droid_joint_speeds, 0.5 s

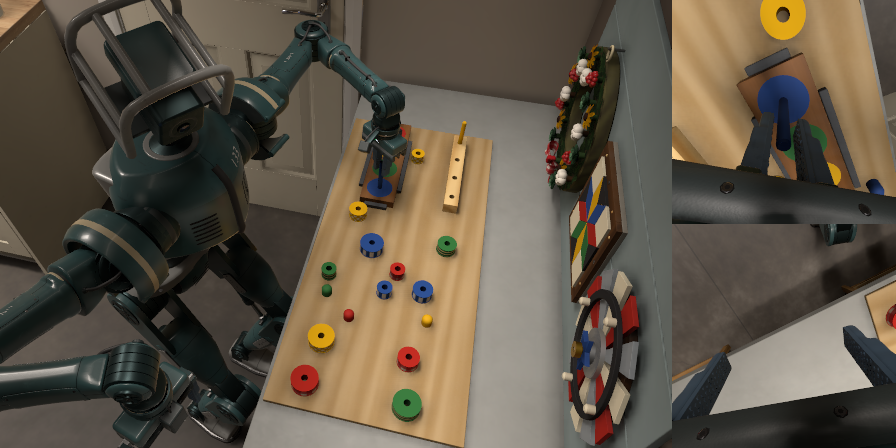R joints 29 105 -9 125 -67 99 -148, 291 -389 240, 0 0 -100, 0 100 0, 110. L joints 92 100 -92 129 90 -90 96, 288 410 109, 0 0 -100, -92 38 0, 21. Torso joints 343. Base. Camera 660 -532 1121, -30 56 -78, 88 48 0

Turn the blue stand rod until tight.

[0.01, 0.00, -0.02, 0.00, 0.00, -0.01, 0.00, 0.00, 0.15, 0.00, -0.14, 0.00, -0.01, -0.02, 1.12, 1.00, 0.002, 0.000, 0.000, 0.000]
